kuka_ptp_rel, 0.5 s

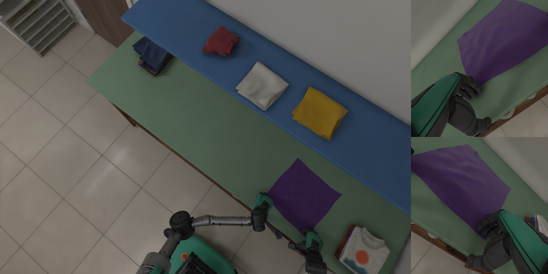R joints 48 39 -30 103 37 -87 30, 581 -223 19, -13 0 -99, 99 2 -13, 51, tips 15 14 124, 21 81 126, 4 79 125, -12 81 121, -28 82 109. L joints 60 11 -48 89 21 -92 43, 588 4 18, -12 1 -99, -99 7 12, 51, tips 15 -14 124, 22 -82 125, 4 -78 125, -13 -81 122, -27 -82 109. Torso joints 167. Base. Camera 437 227 1219, 21 17 -96, 60 -80 0

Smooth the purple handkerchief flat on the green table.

R: PTP_REL {A1 -0.13, A2 0.07, A3 0.19, A4 0.00, A5 0.45, A6 0.08, A7 -0.24}
R: GRIP(47.6)
R: SET_index({index_x 1.1, index_y -1.4, index_z -0.7})
L: PTP_REL {A1 -0.31, A2 0.12, A3 0.14, A4 0.62, A5 0.13, A6 -0.49, A7 0.40}
L: GRIP(49.7)
L: SET_index({index_x -0.6, index_y 3.7, index_z 0.9})
L: SET_middle({middle_x 0.0, middle_y -0.9, middle_z 1.0})
